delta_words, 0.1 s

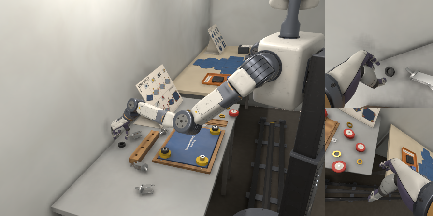R 508 661 1701, 18 97 -16, -72 24 64, 96, tips 15 -12 123, 21 106 124, 4 106 125, -13 107 122, -28 104 102. L -254 783 1263, 0 100 0, 100 0 -9, 30, tips 15 -16 124, 15 -78 126, 6 -44 74, -10 -40 66, -21 -39 59. Base. Camera 847, -2 44 90, 100 4 0

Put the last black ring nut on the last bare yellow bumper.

R right 0 L down 9 away 6 cw 12 open 1t500500500i500500500m500500500r500500500l500500500 B500500500
